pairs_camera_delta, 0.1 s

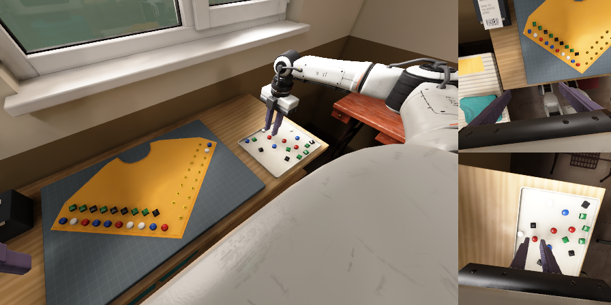R 171 -92 704, 0 65 76, 60 60 -52, 28. L -346 186 213, 0 65 76, 80 -46 39, 128. Base. Camera 1323, 0 -65 -76

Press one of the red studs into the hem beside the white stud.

R: position x=+1 y=+0 z=+1 rotation rx=+0.2 ry=+0.0 rz=+0.0 | L: position x=+0 y=+0 z=+0 | base forward=+0 left=+0 turn_left=+0.0
